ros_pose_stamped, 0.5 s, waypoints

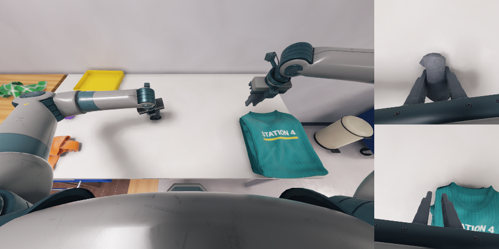R 536 -309 974, 25 0 -97, 1 -100 1, 24. L 597 202 819, 40 13 -91, 31 -95 0, 39. Base. Head 0 57. Camera 125 -1 1426, 54 0 -84, 0 -100 0
right_pose: {position: {x: 0.5364, y: -0.3092, z: 0.9738}, orientation: {x: 0.992, y: 0.005, z: 0.128, w: 0.003}}
right_gripper: {position: 0.0243}
left_pose: {position: {x: 0.5971, y: 0.2023, z: 0.8186}, orientation: {x: -0.964, y: -0.156, z: -0.215, w: 0.035}}
left_gripper: {position: 0.0391}
base: {forward: 0.0000, left: 0.0000, turn_left: 0.000}
head: {pan: 0.001, tilt: 1.000}

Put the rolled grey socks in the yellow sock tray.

right_pose: {position: {x: 0.5366, y: -0.3092, z: 0.9737}, orientation: {x: 0.992, y: 0.005, z: 0.128, w: 0.003}}
left_pose: {position: {x: 0.5969, y: 0.2016, z: 0.8181}, orientation: {x: -0.964, y: -0.156, z: -0.214, w: 0.036}}
left_gripper: {position: 0.0310}
head: {pan: -0.001, tilt: 0.999}
